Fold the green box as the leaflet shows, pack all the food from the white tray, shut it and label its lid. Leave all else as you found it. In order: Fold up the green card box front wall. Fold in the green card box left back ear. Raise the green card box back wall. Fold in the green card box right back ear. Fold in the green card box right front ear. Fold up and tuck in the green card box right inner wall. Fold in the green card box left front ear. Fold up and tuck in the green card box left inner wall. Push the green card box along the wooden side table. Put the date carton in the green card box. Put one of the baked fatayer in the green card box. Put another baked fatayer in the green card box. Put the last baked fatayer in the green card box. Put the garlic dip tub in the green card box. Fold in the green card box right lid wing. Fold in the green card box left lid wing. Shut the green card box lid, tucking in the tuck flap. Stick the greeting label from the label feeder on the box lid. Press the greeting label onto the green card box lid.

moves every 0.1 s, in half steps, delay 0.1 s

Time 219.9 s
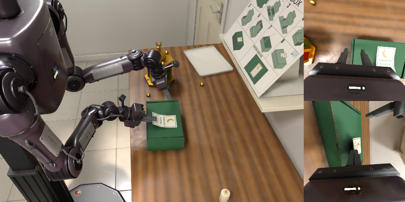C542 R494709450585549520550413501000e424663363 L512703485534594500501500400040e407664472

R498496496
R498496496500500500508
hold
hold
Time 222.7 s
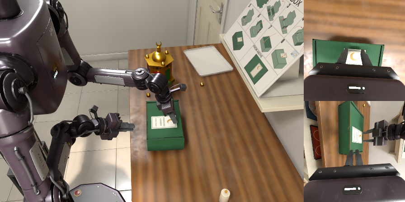C542 R471700431579549537549413511006e421658332 L517710452534594500501500400040e412663480

hold
hold
hold
L501506498
L501514498
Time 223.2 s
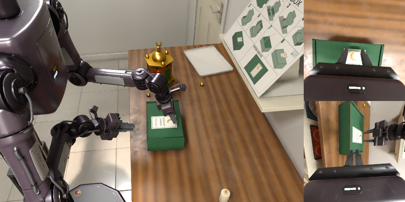C542 R471700431579549537549413511006e421659332 L517710452534594500501500400040e412663480

L500520500
L500522500
L498514499
R500500500
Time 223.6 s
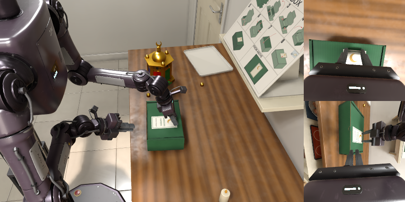C542 R471700431579549537549413511006e421658332 L517713452535594500501500400040e413662481

hold
L496512499
L493500500
L483490500
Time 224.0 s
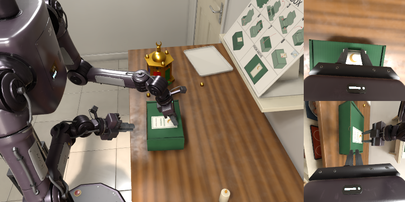C542 R471700431579549537549413511006e421658332 L517713452535594500501500400040e413662481

L454488498
L431496498
L448510499
L482518501e494498518
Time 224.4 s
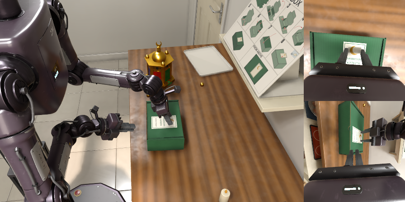C542 R471700431579549537549414511006e421659332 L509712452534594500501500400040e405663483

L500516500
L502512501
hold
L499510502
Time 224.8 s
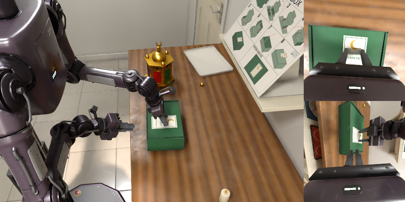C542 R471700431579549537549413511006e421659332 L506713452535594500501500400040e404663485

L497498500
L487486500
L456486499
L430496500
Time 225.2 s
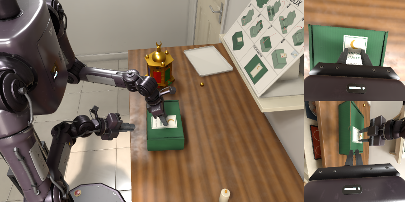C542 R471700431579549537549414511006e421659332 L506712452534594500501500400040e403663484

L448512499
L481520498
L500516500
hold
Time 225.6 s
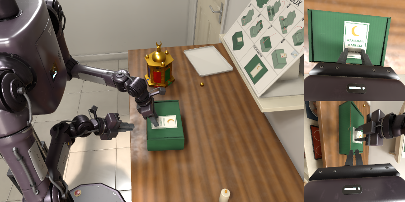C542 R470700432579549537549413511006e421659332 L496714452535594500501500400040e396662489

hold
hold
hold
R500490500500500500540 L498478506501500498500
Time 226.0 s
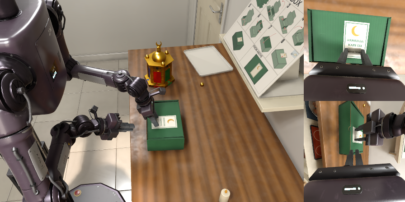C542 R471700431579549537549413511006e421659332 L496714452534594500501500400040e396662489

R500482500500500500540 L492446517500500497540
R498484499500500500540 L478432536500500493500
R494492498500500500540 L462440554500500490500
R493498500501500498540 L456448565500500490500
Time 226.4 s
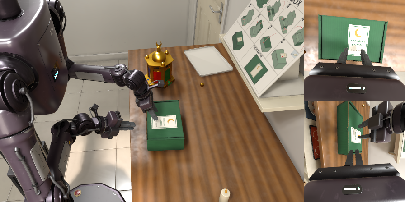C542 R472698431579549537549414511006e421659332 L494705456536593501501500400040e390662487

R494500501501500498540 L455454569501500488500
R498500499500500500528 L457462570500500487500
L458470566500500490500
R501500498 L471484541502498494500
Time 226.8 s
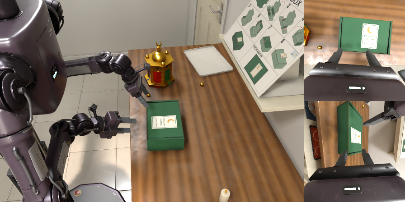C542 R470698432579549538549413511046e421659332 L484694471545589500501499400080e372659477

L490494513
hold
hold
hold
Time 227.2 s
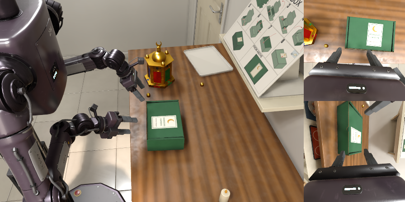C542 R471698431579549538549413511060e421659332 L481692476547588501502500400080e368657471

hold
hold
hold
hold
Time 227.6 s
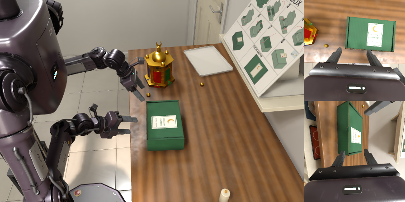C542 R471698432579549538549413511060e421659332 L481692476547588501502500400080e368657472

hold
hold
L497498500
hold
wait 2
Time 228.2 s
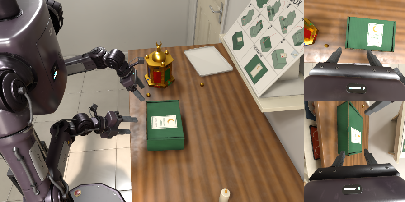C542 R471698432579549538549413511060e421659332 L481692476547588501502500400080e368657471

hold
hold
hold
hold
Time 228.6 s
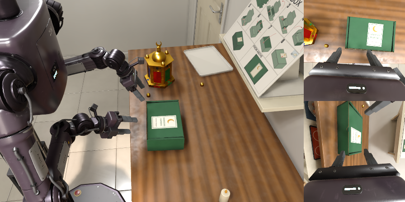C542 R471698432579549538549413511060e421659332 L481692476547588501502500400080e368657471

hold
hold
hold
hold
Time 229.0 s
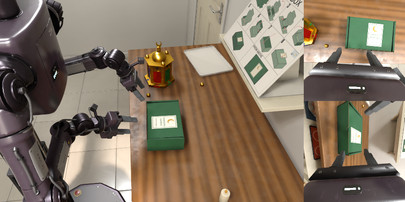C542 R471698432579549538549413511060e421659332 L481692476547588501502500400080e368657471

done
